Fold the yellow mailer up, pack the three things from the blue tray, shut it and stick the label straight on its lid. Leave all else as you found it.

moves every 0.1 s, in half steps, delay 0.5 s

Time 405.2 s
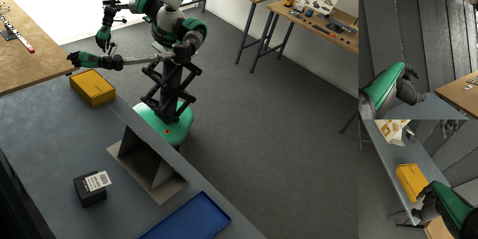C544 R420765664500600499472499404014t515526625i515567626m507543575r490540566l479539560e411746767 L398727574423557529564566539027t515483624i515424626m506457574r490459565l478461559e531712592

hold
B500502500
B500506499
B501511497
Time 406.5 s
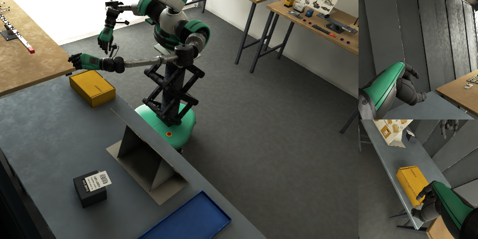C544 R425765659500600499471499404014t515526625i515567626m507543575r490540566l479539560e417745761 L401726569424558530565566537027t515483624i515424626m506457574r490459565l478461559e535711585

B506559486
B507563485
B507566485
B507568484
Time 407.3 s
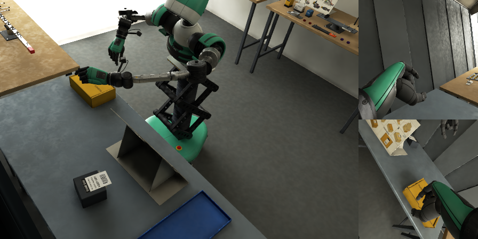C544 R445765632500600499464499407014t515526625i515567626m507543575r490540566l479539560e445745734 L416726544426558535567566533027t515483624i515424626m506457574r490459565l478461559e550711550

B509576483
B508575482
B508575482
B508575482
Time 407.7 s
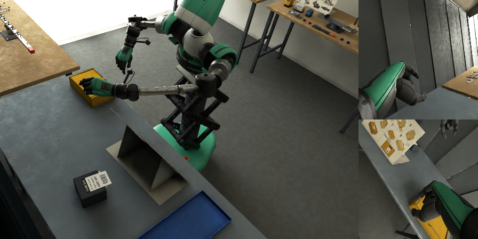C544 R459764612500600499460499408014t515526625i515567626m507543575r490540566l479539560e463745714 L425726525428558538569566530027t515483624i515424626m506457574r490459565l478461559e560711526

B508574483
B508572483
B508570484
B508568484
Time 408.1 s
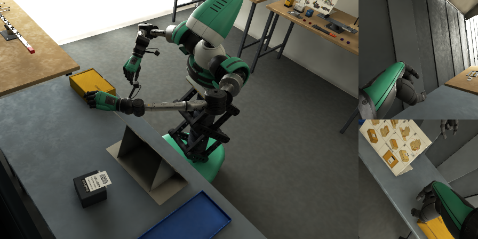C544 R472764589500600499456499410014t515526625i515567626m507543574r490540566l479539560e481745692 L434726504430558542570566526027t515483624i515424626m506457574r490459565l478461559e568711499

B507565485
B506562486
B506559487
B506555487
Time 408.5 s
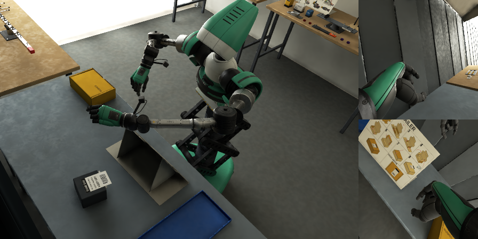C544 R484764567499600499451499413014t515526625i515567626m507543574r490540566l479539560e498745669 L442726484432558545571566523027t515483624i515424626m506457574r490459565l478461559e576711472

B506551488
B505546489
B504542490
B503537491
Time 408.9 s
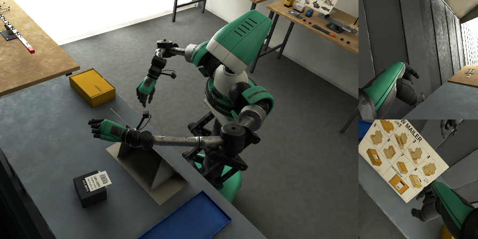C544 R493765547500600499448499415014t515526625i515567626m507543575r490540566l479539560e512745648 L448727466434558548572566520027t515483624i515424626m506457574r490459565l478461559e581711448

B503532493
B503526494
B502521495
B502516496
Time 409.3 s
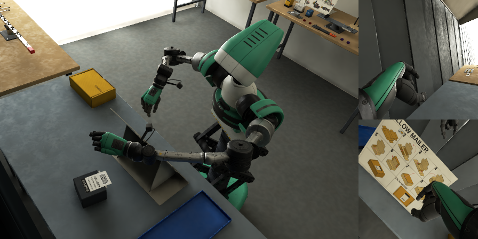C544 R500765531499600499445499417014t515526625i515567626m507543575r490540566l479539560e522745631 L452727451436558550573566517027t515483624i515424626m506457574r490459565l478461559e584711429

B501510498
B500505499
hold
hold
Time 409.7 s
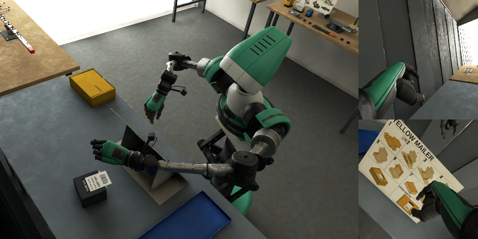C544 R504764520499600499443499418014t515526625i515567626m507543574r490540566l479539560e528745621 L454726442437557552573566516027t515483624i515424626m506457574r490459565l478461559e586711416

hold
hold
hold
hold
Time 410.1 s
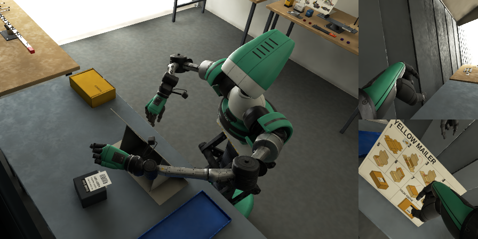C544 R506765516499600499442499418014t515526625i515567626m507543575r490540566l479539560e531745617 L455727438437558552573566515027t515483624i515424626m506457574r490459565l478461559e587711412

hold
L492536508
L485572515499502502500
L486596518
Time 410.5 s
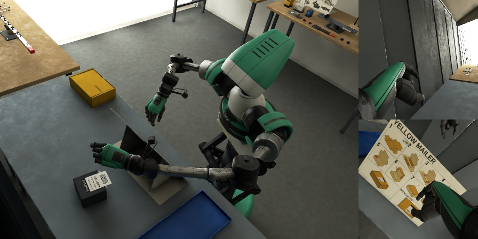C544 R506765517499600499442499418014t515526625i515567626m507543575r490540566l479539560e531745617 L455726439437558552573566515027t515483624i515424626m506457574r490459565l478461559e587711412

L489594515501502503500
L497594516
L504594517
L506594516500500500500
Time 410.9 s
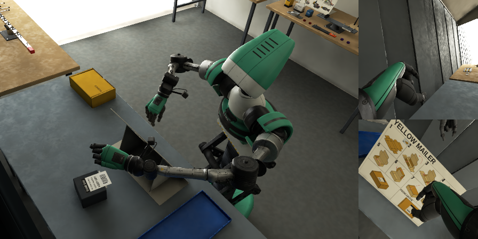C544 R506764517499600499442499418014t515526625i515567626m507543574r490540566l479539560e531745617 L454731440437558552573566515027t515483624i515424626m506457574r490459565l478461559e586713412

L505588513
L502556510
L501522503
hold
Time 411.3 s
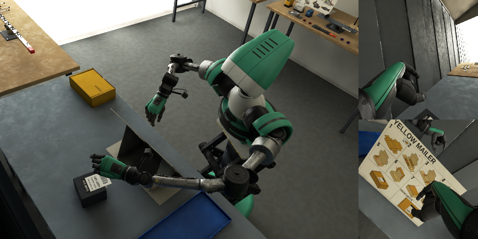C544 R505765517499600499442499418014t515526625i515567626m507543575r490540566l479539560e531745617 L452750443437557554573567514027t515483624i515424626m506457574r490459565l478461559e583728413

L502498501
L501502503
L507518509
L513538516498500499500
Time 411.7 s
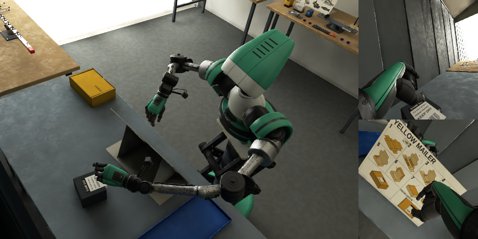C544 R505765517500600499442499418014t515526625i515567626m507543575r490540566l479539560e531745617 L453765446438557554573567514027t515483624i515424626m506457574r490459565l478461559e583740415

L516550522
L516550522
L515552520
L514550519
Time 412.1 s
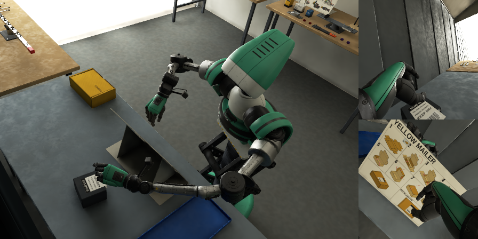C544 R506764517499600499442499418014t515526625i515567626m507543575r490540566l479539560e531745617 L453765446437557554573567514027t515483624i515424626m506457574r490459565l478461559e583741415

L509554515
L506554507
L497554497
L490548489
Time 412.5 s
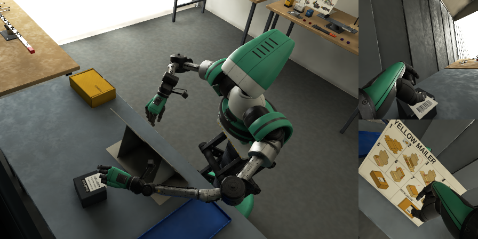C544 R506765517499600499442499418014t515526625i515567626m507543575r490540566l479539560e531745617 L457776451438557553573567514027t515483624i515424626m506457574r490459565l478461559e586750416

L491530492
hold
hold
hold
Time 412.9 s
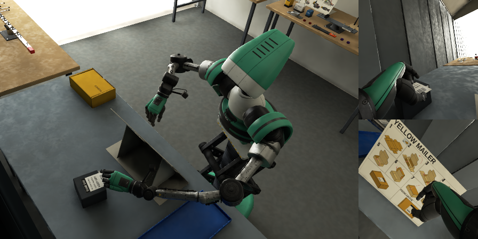C544 R506765517499600499442499418014t515526625i515567626m507543575r490540566l479539560e531745617 L458786452438557553573567514027t515483624i515424626m506457574r490459565l478461559e586755418

hold
hold
L500498500
hold
hold
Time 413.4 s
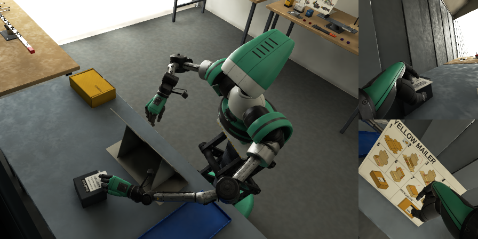C544 R506764517499600499442499418014t515526625i515567626m507543575r490540566l479539560e531745617 L456791451438557554573567514027t515483624i515424626m506457574r490459565l478461559e584757422

hold
Lt500494500i500506500
hold
Li500506500
Lt500496500i500507500
Lt500496500i500507500
Li500507499
Lt500496500i501507500
Lt500496500i501506500
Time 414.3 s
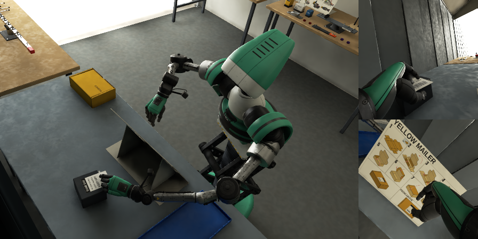C544 R506765517499600499442499418014t515526625i515567626m507543575r490540566l479539560e531745617 L456791451438557554573567514020t515478624i515429626m506457574r490459565l478461559e584757422

Lt500496500i501505500
Lt500496500i500506500
Lt500496500i500506500
Lt500495500i501506500
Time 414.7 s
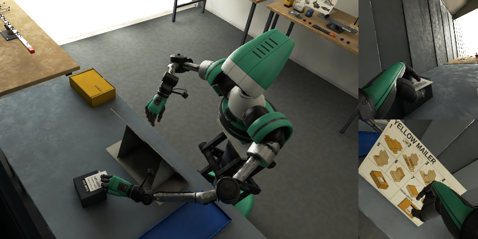C544 R506765517499600499442499418014t515526625i515567626m507543574r490540566l479539560e531745617 L456791451438557553573567514013t515474624i515436626m506457574r490459565l478461559e584757422

Lt500495500i501505499
Lt500498499i501505498
Lt501492498i501509497m500500499r500500499l500500499
Lt502487495i502512495m500500497r500500497l501500497
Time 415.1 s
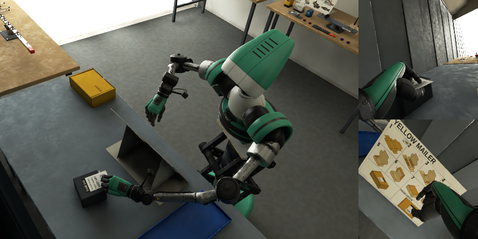C544 R506765517499600499442499418014t515526625i515567626m507543575r490540566l479539560e531745617 L456791451438557553573567514004t515469624i516444626m506457574r490459565l478461559e584757422

Lt502484495i502512495
Li502512495m500500497r500500497l501499497
Lt501487496m500500497r500500497l501500498
Lm500500497l500500498
